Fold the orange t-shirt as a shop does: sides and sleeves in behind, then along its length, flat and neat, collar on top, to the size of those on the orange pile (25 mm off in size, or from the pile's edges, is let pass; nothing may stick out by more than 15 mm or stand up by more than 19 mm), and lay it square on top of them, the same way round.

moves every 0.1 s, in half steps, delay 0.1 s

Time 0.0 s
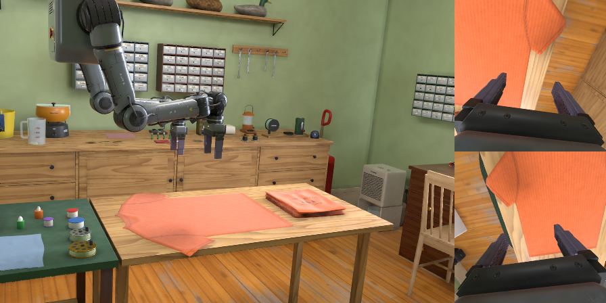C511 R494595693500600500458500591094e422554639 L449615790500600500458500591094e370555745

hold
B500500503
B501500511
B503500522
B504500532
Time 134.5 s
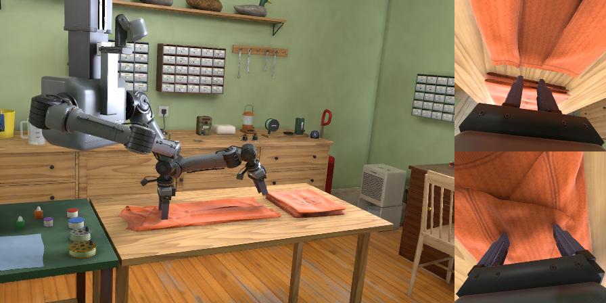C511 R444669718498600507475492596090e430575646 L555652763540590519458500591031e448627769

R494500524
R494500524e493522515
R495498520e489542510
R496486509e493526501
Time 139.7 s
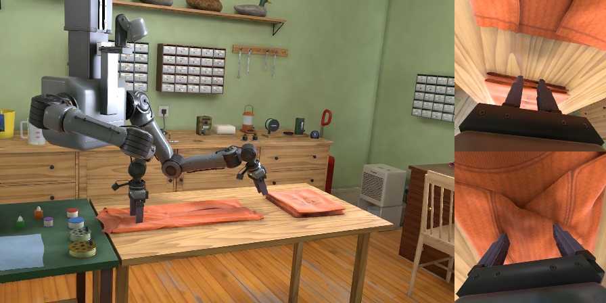C511 R418671703500600500458500591090e429576636 L555652763540590519458500591031e448627769

R498480499
R500476500
R503472497e505474498
R515466481e508444486
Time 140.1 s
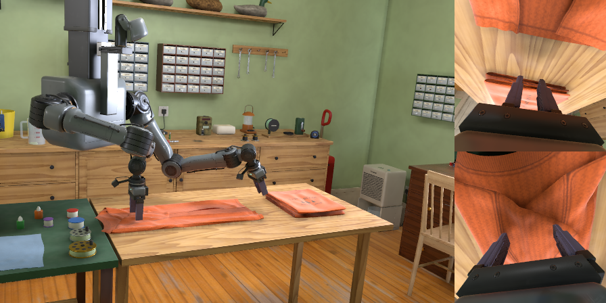C511 R418667703500600500458500591090e429575636 L555652763540590519458500591031e448627769

R528460462e504438467
R535456452e497446448
R534456454e492454448
R534456454e491438457 Le498500499
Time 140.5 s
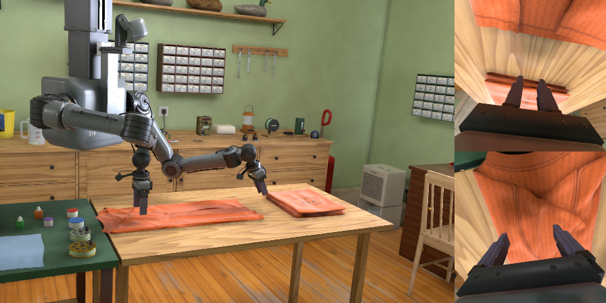C511 R424658695500600500458500591090e430563629 L555652762540590519458500591031e448627769

R534456454e489432462
R534454454
R530458457 L500500500
R518476475
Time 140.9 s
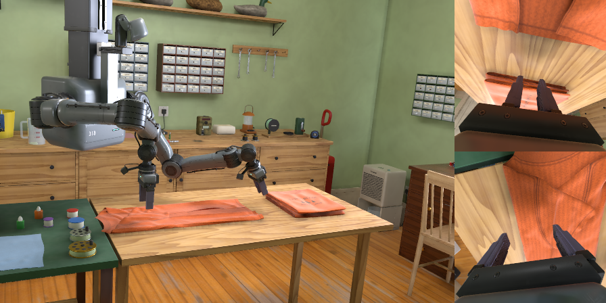C511 R431647685500600500458500591090e427550619 L555652763540590519458500591031e448627769

R506494492
hold
hold
R500500500
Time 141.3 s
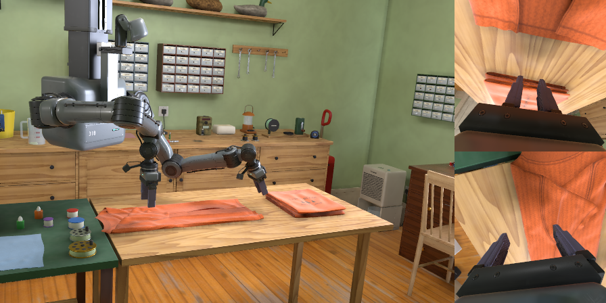C511 R433646683500600500458500591090e425548616 L555651763540590519458500591031e448627769

B501499505
B501497514
B502495525
B504494535
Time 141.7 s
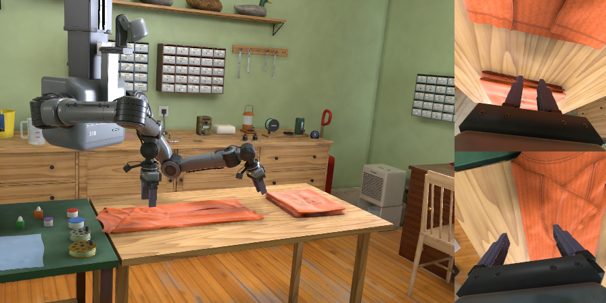C511 R433646683500600500455500589090e427548616 L554651767540590520455500589031e447627770

B505492544
B505491552
B506489559
B507488565
